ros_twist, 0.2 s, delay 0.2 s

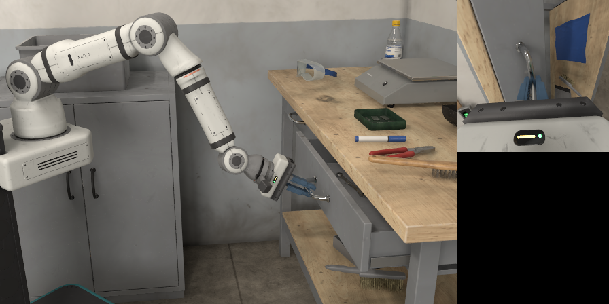R 399 -690 48, 64 -64 -43, -29 32 -90, 11. Camera -779 -1373 644, 73 59 -34, 63 -78 -1

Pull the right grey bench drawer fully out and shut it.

twist: {linear: {x: 0.108, y: -0.107, z: 0.000}, angular: {x: 0.00, y: 0.00, z: 0.00}}
gripper: {position: 0.000}
